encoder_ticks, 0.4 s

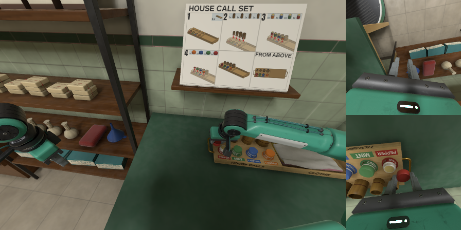R joints 67 62 -76 129 58 -86 76, 509 -279 909, 35 -5 -94, 18 98 1, 36. L joints 111 76 -107 132 90 -84 19, 438 339 1000, 13 -1 -99, 59 81 7, 24. Torso joints 614. Base. Head -8 40. Camera 138 -11 1415, 76 -11 -64, -14 -99 0
2811,2756,1184,3512,2705,1075,2910,36,3308,2914,834,3549,3073,1089,2267,24,614,0,0,2048,1957,2503

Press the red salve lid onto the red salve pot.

2788,2829,1188,3540,2707,1107,2890,0,3308,2913,833,3548,3072,1089,2266,24,614,0,0,2048,1957,2503
